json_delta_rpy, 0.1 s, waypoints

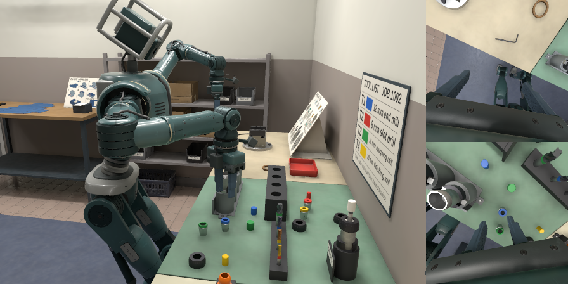R 343 -360 117, 0 0 -100, 61 -79 0, 42. L 341 239 231, 0 0 -100, 0 -100 0, 110. Base. Camera 286 -1251 512, 2 96 -27, 100 -3 0

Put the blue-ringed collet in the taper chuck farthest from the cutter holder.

{"right": {"position": {"x": 0.2, "y": -17.8, "z": -59.2}, "rotation": {"roll": -0.3, "pitch": -0.1, "yaw": 0.3}}, "left": {"position": {"x": 0.2, "y": 0.2, "z": -0.4}}, "base": {"forward": 0.5, "left": 0.6, "turn_left": 0.0}}
